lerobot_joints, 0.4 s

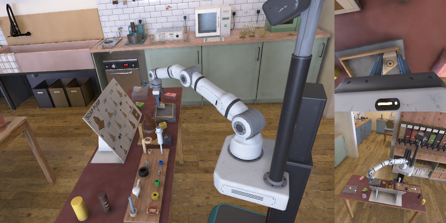R joints 30 68 41 0 72 -45, 706 -375 63, 0 1 -100, 26 -97 -1, 37. Torso joints 526. Base. Camera 2 897 850, 39 -77 -51, -91 -40 -9
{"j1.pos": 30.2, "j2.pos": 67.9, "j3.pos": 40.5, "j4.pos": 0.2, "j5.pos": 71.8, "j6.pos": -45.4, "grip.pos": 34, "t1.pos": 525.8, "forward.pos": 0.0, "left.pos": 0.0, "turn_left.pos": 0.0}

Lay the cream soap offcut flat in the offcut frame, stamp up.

{"j1.pos": 30.1, "j2.pos": 69.2, "j3.pos": 39.0, "j4.pos": 0.2, "j5.pos": 72.0, "j6.pos": -45.3, "grip.pos": 29, "t1.pos": 525.8, "forward.pos": 0.0, "left.pos": 0.0, "turn_left.pos": 0.0}
